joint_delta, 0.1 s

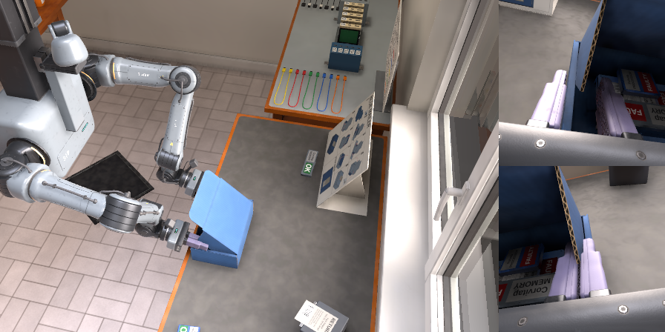R joints 90 10 -143 106 -38 -89 2, 543 -117 847, 97 -1 -24, -1 -100 -1, 6. L joints 92 10 -144 109 -38 -85 1, 533 110 848, 95 -2 -31, -2 -100 2, 35. Torso joints 383. Base. Camera 906 -1010 2310, -15 65 -74, 97 23 0

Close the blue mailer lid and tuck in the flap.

R499500502497499503498494 L603532473598563652488515 B500500500
